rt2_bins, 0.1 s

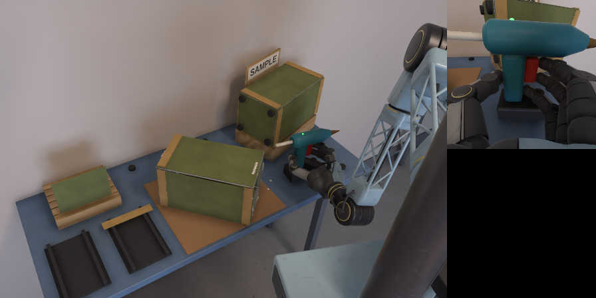R 690 -49 95, 98 17 -9, 17 -99 0, 56, tips 0 -44 176, 30 36 178, 0 36 178, -30 13 178. Base. Camera -243 426 986, 74 -16 -65, -19 -98 3

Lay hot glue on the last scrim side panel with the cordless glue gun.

0 128 128 128 128 128 128 160 128 128 128 128 128 128 128 129 127 128 128 128 128 128 128
